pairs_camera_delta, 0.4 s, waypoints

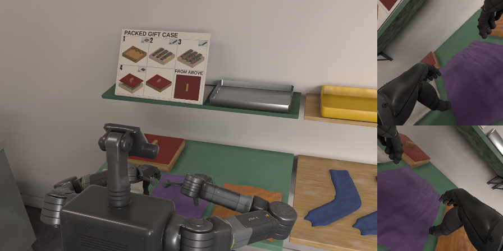R 41 273 1432, 12 72 68, 20 -69 70, 75, tips 15 1 125, 21 91 126, 4 92 125, -12 92 122, -28 93 108. L -149 247 1492, 12 72 69, -40 67 -63, 75, tips 15 -1 124, 21 -92 125, 4 -92 125, -13 -92 122, -28 -94 108. Base. Camera 1788, -5 -86 -50

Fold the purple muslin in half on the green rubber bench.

R: position x=-3 y=-1 z=+0 rotation rx=+0.0 ry=+0.1 rz=-0.2 grip=+1 thumb thumb_x=+0 thumb_y=+0 thumb_z=+0 index index_x=+0 index_y=+0 index_z=+0 middle middle_x=+0 middle_y=+0 middle_z=+0 ring ring_x=+0 ring_y=+0 ring_z=+0 little little_x=+0 little_y=+0 little_z=+0 | L: position x=-3 y=+0 z=+1 rotation rx=+0.0 ry=+0.1 rz=-0.2 grip=+1 thumb thumb_x=+0 thumb_y=+0 thumb_z=+0 index index_x=+0 index_y=+0 index_z=+0 middle middle_x=+0 middle_y=+0 middle_z=+0 ring ring_x=+0 ring_y=+0 ring_z=+0 little little_x=+0 little_y=-1 little_z=+0 | base forward=+0 left=-15 turn_left=+0.0
